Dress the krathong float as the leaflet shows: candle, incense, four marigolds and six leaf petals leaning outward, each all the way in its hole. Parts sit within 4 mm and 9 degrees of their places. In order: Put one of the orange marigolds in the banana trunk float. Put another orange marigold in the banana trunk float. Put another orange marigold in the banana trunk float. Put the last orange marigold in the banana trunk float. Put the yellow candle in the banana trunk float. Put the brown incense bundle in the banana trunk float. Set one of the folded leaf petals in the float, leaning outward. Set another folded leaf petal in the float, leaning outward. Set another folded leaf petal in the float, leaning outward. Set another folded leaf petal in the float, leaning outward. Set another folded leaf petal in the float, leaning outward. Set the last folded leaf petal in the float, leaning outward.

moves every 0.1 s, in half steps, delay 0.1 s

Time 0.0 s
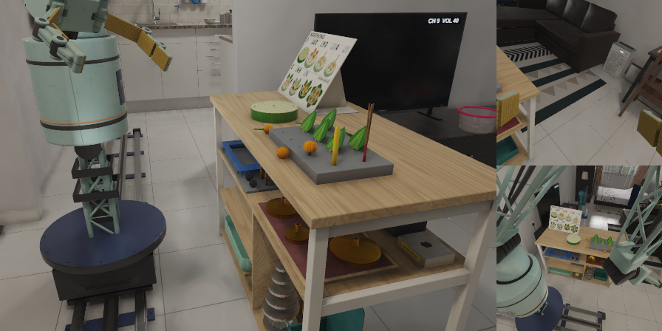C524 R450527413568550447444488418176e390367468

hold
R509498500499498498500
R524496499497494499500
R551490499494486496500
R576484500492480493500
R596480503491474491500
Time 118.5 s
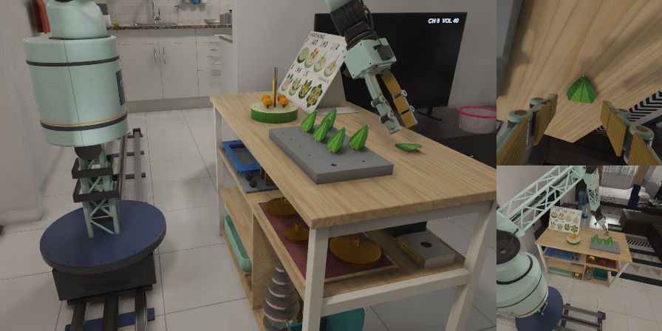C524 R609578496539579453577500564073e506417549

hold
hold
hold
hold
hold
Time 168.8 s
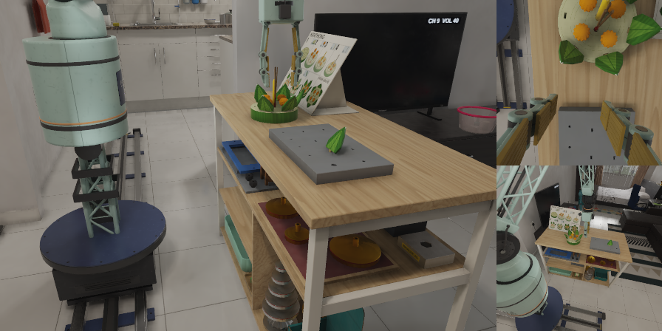C524 R528555533502600491598500518073e471367554

R519498450496462502500
R522500451498462501500
R521500449498464501500
R522502451498464501500
R520502452498462501500
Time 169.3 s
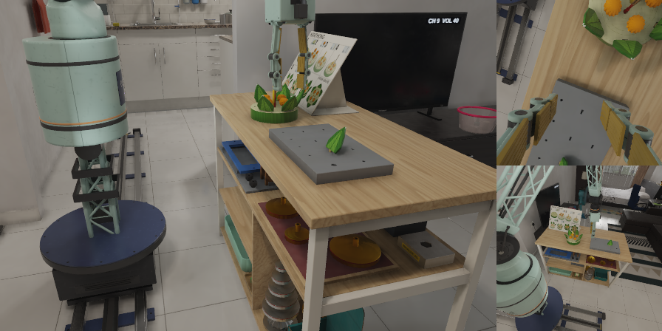C524 R534555520503600491586502551073e472370546

R519502450498462501500
R520504452498462501500
R520506452498462501500
R520504452498464501500
R519502453496464502500
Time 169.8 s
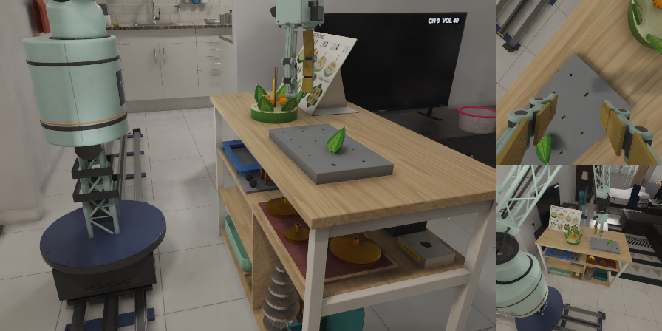C524 R539556507504600492561504579073e473374537

R520504452497462499500
R519506454497462499500
R519506453497462499500
R519506454497462499500
R519506453498464501500
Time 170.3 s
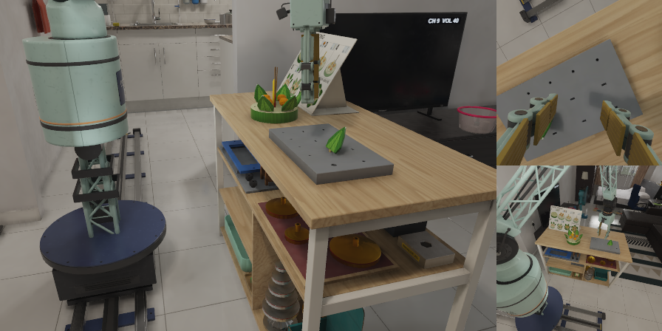C524 R545557494506600493529505596073e475379529

R520506452497464499500
R521508453497462499500
R519508454497462499500
R519512453496462497500
R520514452496464497500
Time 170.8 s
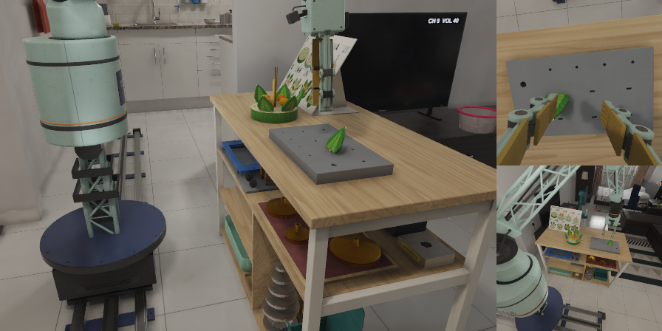C524 R550559481507600494493506600073e476385521

R525520447496472497500
R525528447497480499500
R516530465497488499500
R506526486
R501514497
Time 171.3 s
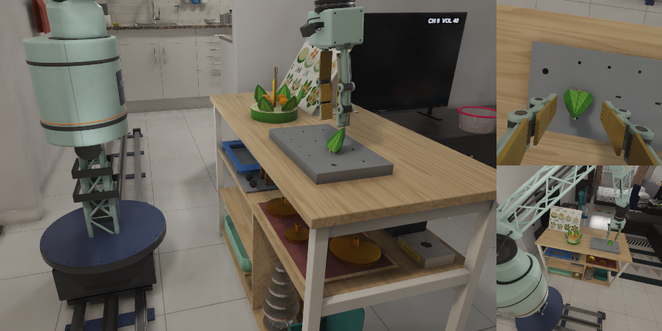C524 R556566470508600495472507596073e479394512

hold
R500500500
hold
R500502500
R500508500499500498500
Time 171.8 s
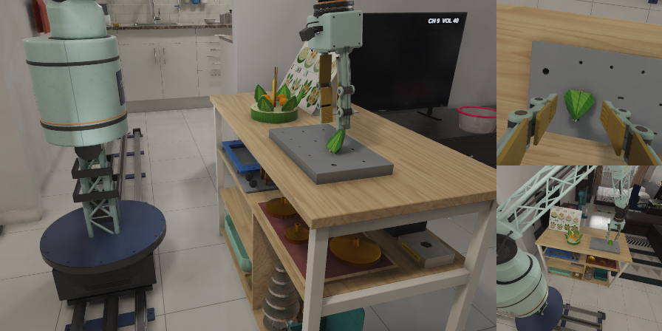C524 R556567469509599494472508596073e480395512

R502520499
R504532498499502498500
R505542497
R505544497
R504542496
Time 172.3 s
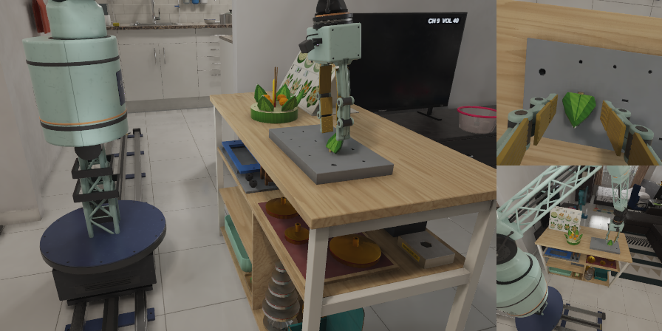C524 R557575469509599494473509596073e482399511

R503532496
R502520499
R500510500
hold
hold
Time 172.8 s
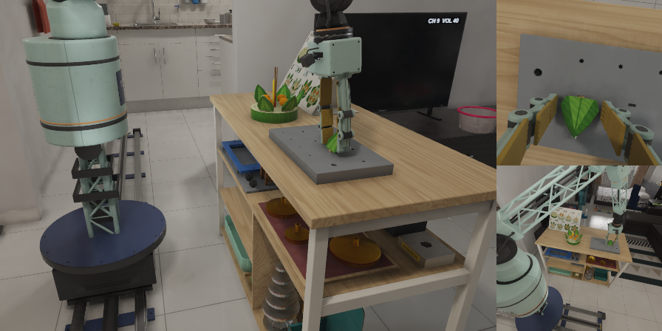C524 R557581468510599493473509596073e485405509

R500498500500500500477
hold
hold
hold
hold
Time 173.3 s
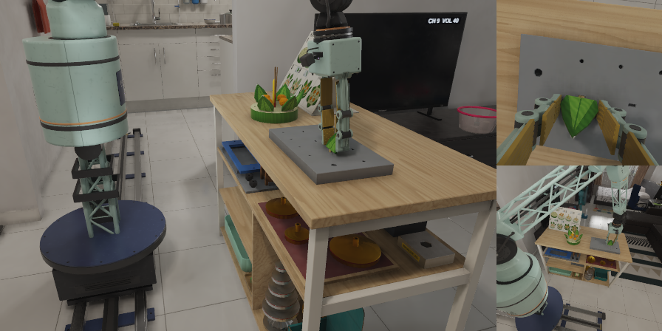C524 R557581468510599493473509596060e485404509

hold
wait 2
R501488502
R501470502
R500448504
R498436510502504499500
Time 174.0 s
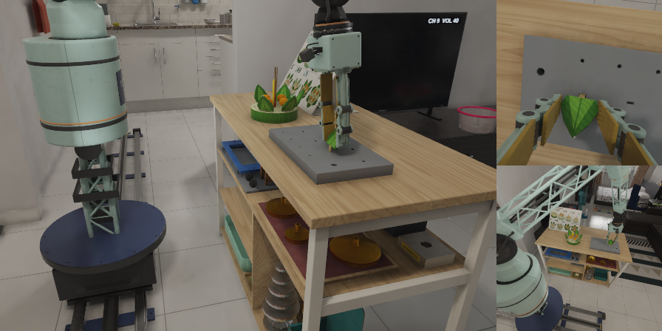C524 R557575469510599493473510596059e483400511

R489440528502514499500
R483452542504526500500
R481470546504532500500
R481480543507536501500
R481486539509536500500
